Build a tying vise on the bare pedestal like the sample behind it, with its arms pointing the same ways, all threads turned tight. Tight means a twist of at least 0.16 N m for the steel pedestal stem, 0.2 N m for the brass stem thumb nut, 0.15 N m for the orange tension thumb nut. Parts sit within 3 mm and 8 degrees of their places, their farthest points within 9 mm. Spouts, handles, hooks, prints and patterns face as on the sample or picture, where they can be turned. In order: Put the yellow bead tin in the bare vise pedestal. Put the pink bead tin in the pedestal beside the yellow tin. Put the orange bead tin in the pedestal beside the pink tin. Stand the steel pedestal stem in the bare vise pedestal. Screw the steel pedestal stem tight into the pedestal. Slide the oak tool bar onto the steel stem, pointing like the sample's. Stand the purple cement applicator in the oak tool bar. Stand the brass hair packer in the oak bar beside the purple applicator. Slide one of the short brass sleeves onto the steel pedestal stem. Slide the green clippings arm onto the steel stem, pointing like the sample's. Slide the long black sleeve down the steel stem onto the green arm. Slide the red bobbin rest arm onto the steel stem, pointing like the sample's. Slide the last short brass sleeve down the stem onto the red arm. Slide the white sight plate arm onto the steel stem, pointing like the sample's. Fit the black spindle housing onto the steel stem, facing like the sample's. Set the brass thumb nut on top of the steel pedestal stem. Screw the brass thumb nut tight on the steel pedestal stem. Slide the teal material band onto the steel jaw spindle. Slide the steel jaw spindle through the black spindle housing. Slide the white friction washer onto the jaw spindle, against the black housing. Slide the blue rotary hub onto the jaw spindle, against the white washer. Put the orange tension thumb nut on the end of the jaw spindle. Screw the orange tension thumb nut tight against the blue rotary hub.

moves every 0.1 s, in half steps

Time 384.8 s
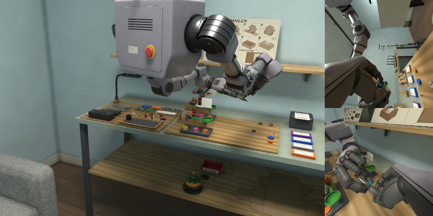C517 R607590620450586486491510599011t514533625i522560625m505558625r488543556l472540551e580550545 L598587621589543485496541591018t516472624i522439625m505440624r488457556l472460551e499571595

hold
Lt501480494
hold
hold
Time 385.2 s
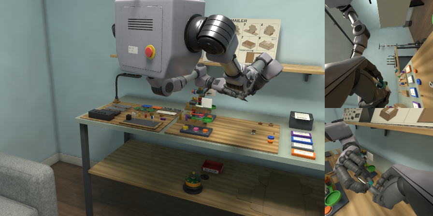C517 R607590620450586486491510599011t514533625i522560625m505557625r488543556l472540551e580550545 L598587621589543485496541591018t515472624i522439625m505440624r488457556l472460551e499571595

L500500500
L494498501
L490496503
L490496503
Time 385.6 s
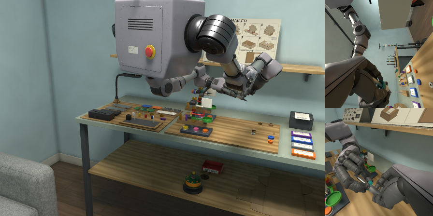C517 R606589620450585486490510599011t515533625i522560625m505557625r488543556l472540551e580550545 L596587621589543485496541591019t515472624i522438625m505440625r488457556l472460551e498572595

L494496501
hold
hold
hold
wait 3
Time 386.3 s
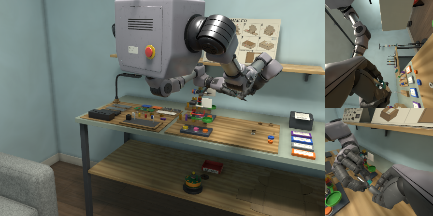C517 R607589620450586486490510599011t515533625i522560625m505557625r488543556l472540551e580550545 L596586621589543485496541591018t515472624i522438625m505440625r488457556l472460551e498572595

L500502500500500498500
L502504500501500496500
L502508500499498494500
L502506498499498494500
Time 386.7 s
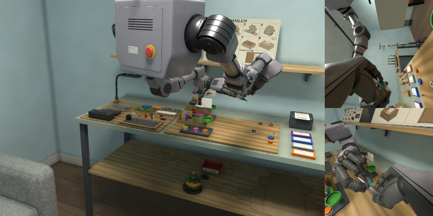C517 R607590620450586486490510599011t515533625i522560625m505557625r488543556l472540551e580550545 L596587621591540486496541591018t515472624i522438625m505439625r488457556l472460551e497572595

L504504499
L506500501
L506500503
L504504503
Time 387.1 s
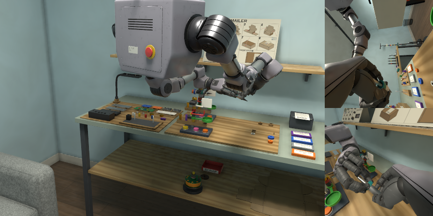C517 R607590620450586486491510599011t515533625i522560625m505557625r488543556l472540551e580550545 L597588621591539485497542591018t515472624i522438625m505439625r488457556l472460551e498572595

L502506500
L503506496
L503504496
L505500495
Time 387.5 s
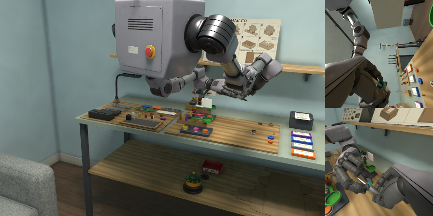C517 R607590620450586486491510599011t515533625i522560625m505557625r488543556l472540551e580550545 L597588621591539486497541591018t515472624i522439625m505439625r488457556l472460551e498572595

L506498499
L508500501
L507502505
L506506503t500480494
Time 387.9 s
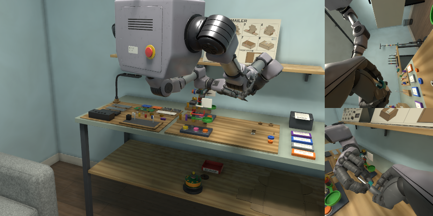C517 R607590620450586487491510599011t515533625i522560625m505557625r488543556l472540551e580550545 L598588621591539485497541591018t515472624i522438625m505439625r488457556l472460551e498572595

hold
L505508497
L507504495
L509502495
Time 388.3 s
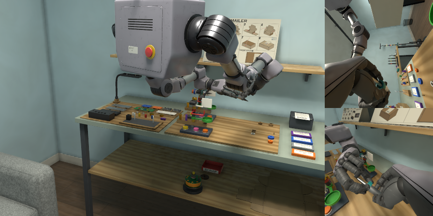C517 R607590620450586486491510599011t514532625i522560625m505557624r488543556l472540551e580550545 L598588621591539486497541591018t514472624i522438625m505439624r488457556l472460551e498572595

Rm500488494 L510502499
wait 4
Lt502481494
hold
hold
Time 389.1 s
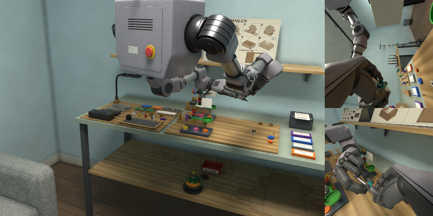C517 R608590620451586487491510599011t514533625i522560625m505557625r488543556l472540551e580550545 L598588621591539485497541591018t514472624i522438625m505439624r488457556l472460551e499572595

hold
L502500500
L496498501
L490498503
L488496502
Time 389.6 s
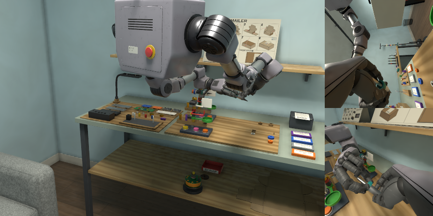C517 R607590620450586486491510599011t515533625i522560625m505557624r488543556l472540551e580550545 L597588621591539486497541591018t514472624i522438625m505439625r488457556l472460551e498572595

hold
hold
hold
hold
Lt503481495
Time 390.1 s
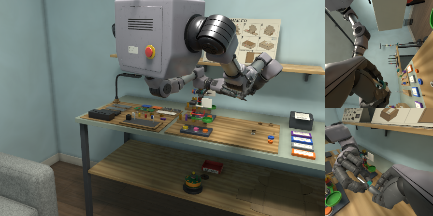C517 R607589620450586486490510599011t515533625i522560625m505557624r488543556l472540551e579550545 L596587621591539486496542591018t514472624i522438625m505439625r488457556l472460551e497573595

hold
hold
L500500498500496498500
L501500496503492496500
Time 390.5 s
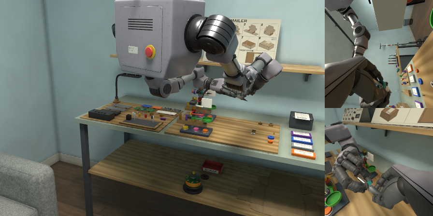C517 R607589620450586486490510599011t515533625i522560625m505557624r488543556l472540551e579550545 L596587621591539487496541591019t515472624i522438625m505439625r488457556l472460551e497573594

L503500496
L506500499
L508502503
L503504505
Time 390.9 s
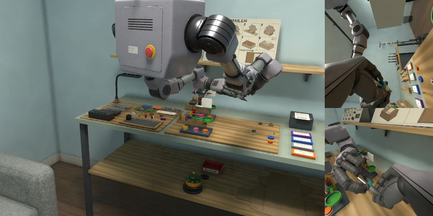C517 R607589620450586486490510599011t515533625i522560625m505557624r488543556l472540551e580550545 L597587621592538489494540591018t516472625i522438625m505439625r488457556l472460551e496574593

L500508500
L501508496
L505504495
L507500495
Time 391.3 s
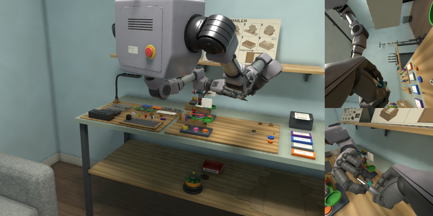C517 R607590620450586486491510599011t514533625i522560625m505557624r488543556l472540551e580550545 L597588621592538489494540591018t516472625i522438625m505439625r488457556l472460551e496574593

L508498499
L508498501
L508502503
L506506503
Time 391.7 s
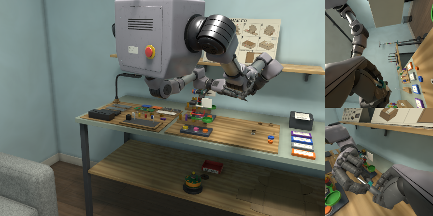C517 R607590620450586487491510599011t514533625i522560625m505557624r488543556l472540551e580550545 L598588621592538489494540591018t516472624i522438625m505439625r488457556l472460551e497574593

L504508501
Rt506530487i499481492m500489495 L505508497t500481494
L507506495
L509502493
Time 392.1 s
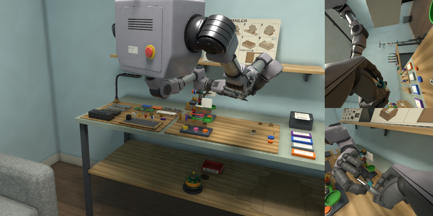C517 R607590620450586486491510599011t514532625i522560625m505557624r488543556l472540551e580550545 L598589620592538489494541591018t515472624i522438625m505439624r488457556l472460551e497574593

L510502497
L510504501
hold
hold
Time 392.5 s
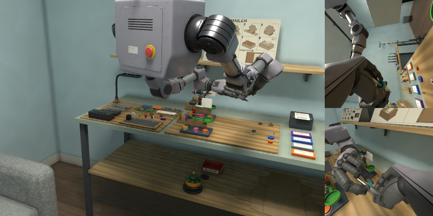C517 R608590620451586487491510599011t514532625i522560625m505557624r488543556l472540551e580550545 L598588620592538489494541591018t515472624i522438625m505439624r488457556l472460551e498573593

hold
Rt508531487
hold
hold
hold
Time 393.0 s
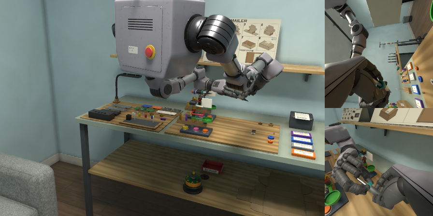C517 R608590620451586487491510599011t514532625i522560625m505557624r488543556l472540551e580550545 L598588620592538489494541591018t515472624i522438625m505439624r488457556l472460551e498573593

L500500500
L494498501
L488496502
L488496502
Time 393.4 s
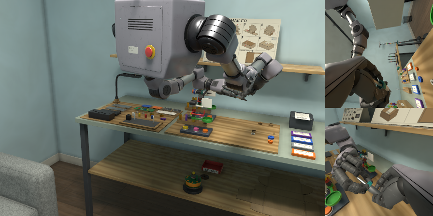C517 R607590620450586486490510599011t516532625i522560625m505557624r488543556l472540551e580550545 L596588621592538489494541591019t515472624i522438625m505439625r488457556l472460551e496574593

L492496501
L496498499
hold
Rt504531487m500490496
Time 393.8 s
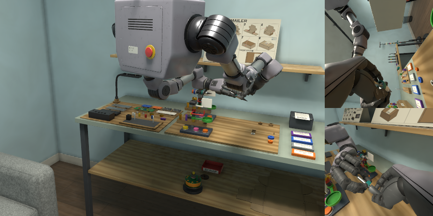C517 R607589620450586486490510599011t516532625i522560625m505556624r488543556l472540551e580550545 L595587621592538489494541591018t515472624i522438625m505439625r488457556l472460551e495575593

Lt503481494
hold
hold
L502496500499500504500
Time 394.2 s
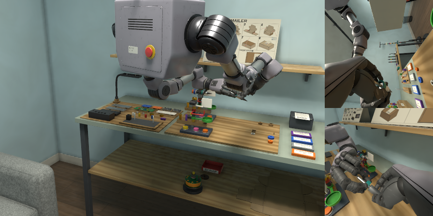C517 R607589620450586486490510599011t516532625i522560625m505557625r488543556l472540551e580550545 L595587621592538489494541591018t516472624i522438625m505439625r488457556l472460551e495575593

L504494499501500508500
L506494499501502508500
L506496499501502506500
hold
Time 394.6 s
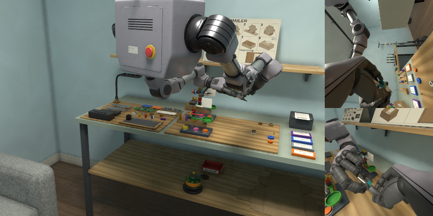C517 R607589620450586486490510599011t515532625i522560625m505557625r488543556l472540551e580550545 L596586621590543489493540591018t516472624i522438625m505439625r488457556l472460551e497574593

L504500499
hold
L502502500t500481494
hold
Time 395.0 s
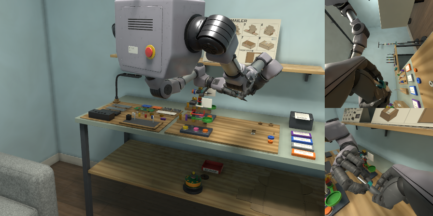C517 R607589620450586486490510599011t515532625i522560625m505557625r488543556l472540551e580550545 L597587620590543489493540591018t515472624i522438625m505439625r488457556l472460551e498573593

L502502500
L502502498
L502500498
L504500499
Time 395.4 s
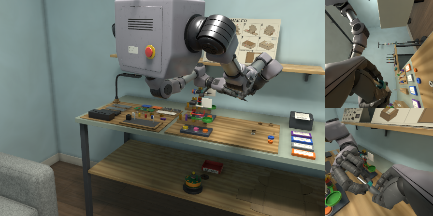C517 R607590620450586486490510599011t515532625i522560625m505557625r488543556l472540551e580550545 L597587620590543489493540591018t515472624i522438625m505439625r488457556l472460551e498573592

L504500501
L504500503
L504502503
hold
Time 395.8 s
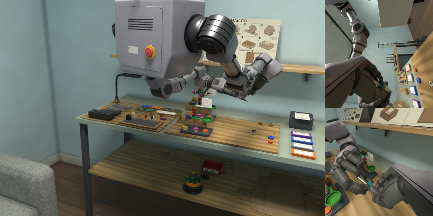C517 R607590620450586486491510599011t515532625i522560625m505557625r488543556l472540551e580550545 L597587620590543489493540591018t515472624i522438625m505439625r488457556l472460551e498573593

hold
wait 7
L504500499500498502500
L504500499501498504500
L504500499501498506500
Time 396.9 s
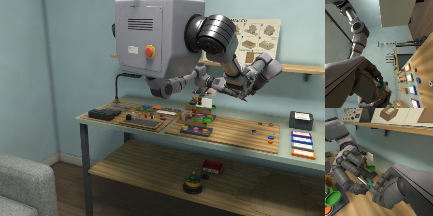C517 R607590620450586486491510599011t515532625i522560625m505557625r488543556l472540551e580550545 L598587620589544489491539592018t515472624i522438625m505439625r488457556l472460551e499573592

L502500500501498506500
L504500501
hold
Rt505530487m500488494
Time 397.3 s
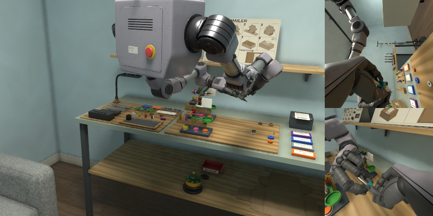C517 R607590620450586486491510599011t514532625i522560625m505557625r488543556l472540551e580550545 L598587620588546490490539592018t515472624i522438625m505439625r488457556l472460551e499573592

L504502501
L504504501
hold
L506502499
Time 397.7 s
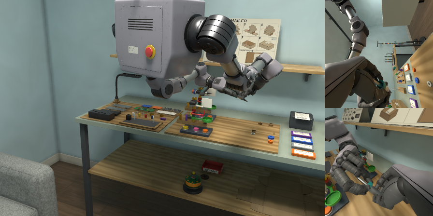C517 R607590620450586486491510599011t514532625i522560625m505557625r488543556l472540551e580550545 L598587620588546490490539592018t515472624i522438625m505439624r488457556l472460551e499573592

hold
hold
L506502501
hold
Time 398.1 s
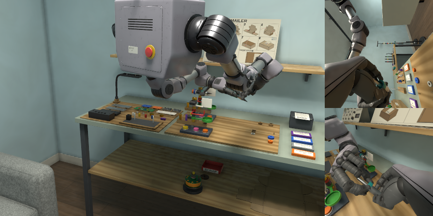C517 R607590620450586486491510599011t514532625i522559625m505557625r488543556l472540551e580550545 L598587620588546490490539592018t515472624i522438625m505439624r488457556l472460551e499573591

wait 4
Rt507530488
hold
hold
L508504501502498502500t503472490i499512496m500515494
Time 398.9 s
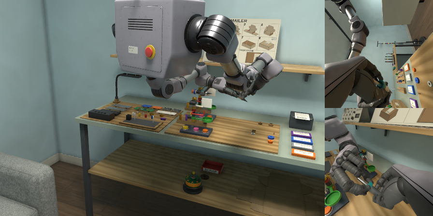C517 R607590620450586486491510599011t514532625i522559625m505557625r488543556l472540551e580550545 L598587620588546490490539592018t515472624i522438625m505439624r488457556l472460551e499573592

L510504501501498504500t503470489i499513495m500516493
L512504500501498504500i499514495
L512506500501498504500
L512506500501498504500
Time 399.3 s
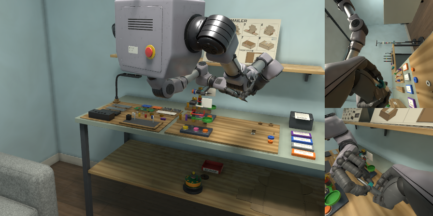C517 R608590620450586487491510599011t513532625i522559625m505558625r488543556l472540551e580550545 L599587620587549491488538592018t515471624i522438625m505439624r488457556l472460551e501573591

L512506500501498504500
Rt509530488m500486493
hold
hold
hold
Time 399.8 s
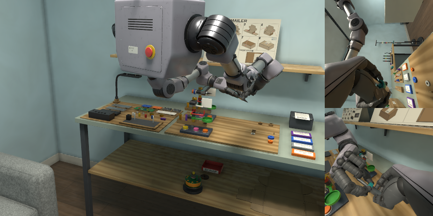C517 R608590620450586487491510599011t513532625i522559625m505558626r488543556l472540551e580550545 L600587620586550492487537592018t515471624i522439625m505439624r488457556l472460551e501573590

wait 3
L506504503
L502502502
L500502502
L498502502
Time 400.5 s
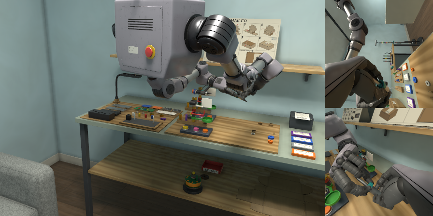C517 R607590620450586487491510599011t514532625i522559625m505558625r488543556l472540551e580550545 L599587620586550492487537592018t515472624i522439625m505440624r488457556l472460551e501573590

Rt510530487m500486492 L500500502
L500500502
L500500502
L500500500
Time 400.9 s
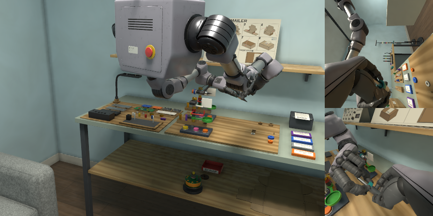C517 R607590620450586486490510599011t515532625i522559625m505557625r488543556l472540551e580550545 L598586620586550492487537592018t515472624i522439625m505440624r488457556l472460551e500573590

L500500500
L502500500500498500500
Rt506531487m500488494
Rt504531487m500490495
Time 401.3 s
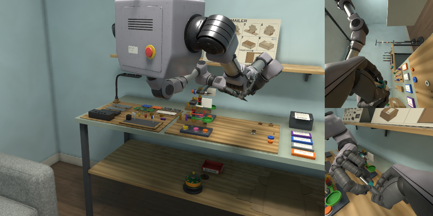C517 R607589620450586486490510599011t518532625i522559625m505555624r488543556l472540551e580550545 L598586620586550493486537592018t515472624i522439625m505440625r488457556l472460551e500573590

Lt503469488i499513496
hold
hold
L502500500500502500500t503470488i499513495
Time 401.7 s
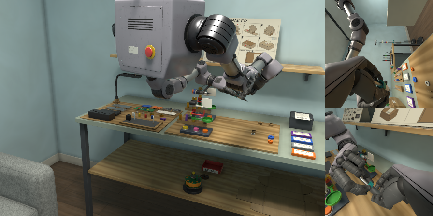C517 R607589620450586486490510599011t517532625i522559625m505556624r488543556l472540551e580550545 L598586620586550493486537592018t515472624i522439625m505440625r488457556l472460551e500573590

L502502500498504500500
L504502501498504500500
Rt503531487 L506502499
hold
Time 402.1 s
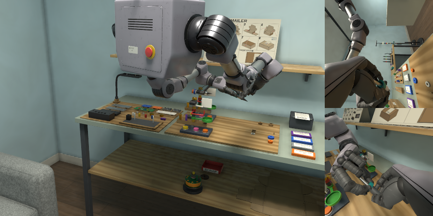C517 R607590620450586486490510599011t516532625i522559625m505556624r488543556l472540551e580550545 L598587620586550490488538592018t515472624i522439625m505440625r488457556l472460551e501573591

L506502499
L506502499
L508502499
L506502499
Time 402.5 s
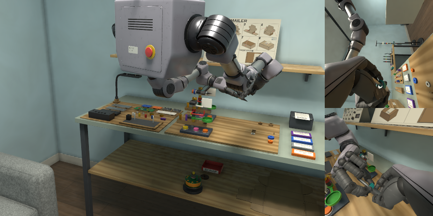C517 R607590620450586486490510599011t515532625i522559625m505557624r488543556l472540551e580550545 L599587620586550490488538592018t515471624i522438625m505439625r488457556l472460551e501572591

hold
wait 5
L504502501
hold
L506502499
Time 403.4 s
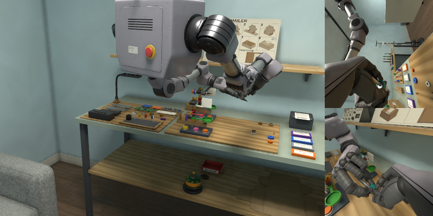C517 R607590620450586486490510599011t515532625i522559625m505557624r488543556l472540551e580550545 L600587620586550490488538592018t515471624i522438625m505439625r488457556l472460551e502572591

L506502499
hold
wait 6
L500500500t501485496i500507498m500509497
L498498500t501500500i500501500m500501500
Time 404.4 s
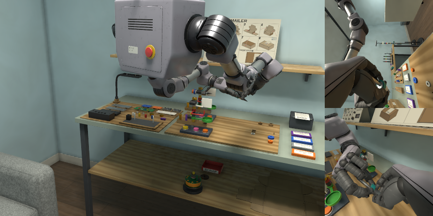C517 R607589620450586486490510599011t515532625i522559625m505557624r488543556l472540551e580550545 L600587620586550490488538592019t515472624i522438625m505439625r488457556l472460551e502572591

Lt500501500i500499500m500499500
hold
Lt500499500i500499500m500499500
Lt500500499i500499500m500499500
Lt500503500i501495500m500494500
Lt500507500i501491500m500490500r500502505l500501504
